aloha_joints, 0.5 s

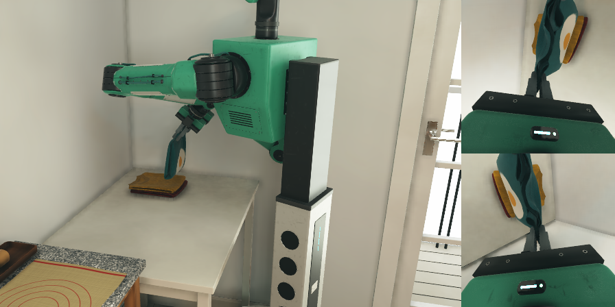R joints 9 16 -16 129 20 -96 -84, 521 -171 1045, 54 22 -81, 75 30 59, 7. L joints 83 2 -108 111 51 -103 45, 471 -49 1046, 55 24 -80, -74 -30 -60, 7. Torso joints 800. Base. Camera -705 1300 1586, 53 -78 -32, -82 -57 3
[1.457, 0.028, -1.879, 1.933, 0.897, -1.790, 0.780, 0.06, 0.161, 0.281, -0.275, 2.260, 0.341, -1.672, -1.459, 0.06, 0.800, 0.000, 0.000, 0.000]

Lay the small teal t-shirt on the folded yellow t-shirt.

[1.438, 0.049, -1.846, 1.927, 0.937, -1.757, 0.759, 0.06, 0.198, 0.282, -0.285, 2.238, 0.363, -1.757, -1.451, 0.06, 0.800, 0.000, 0.000, 0.000]
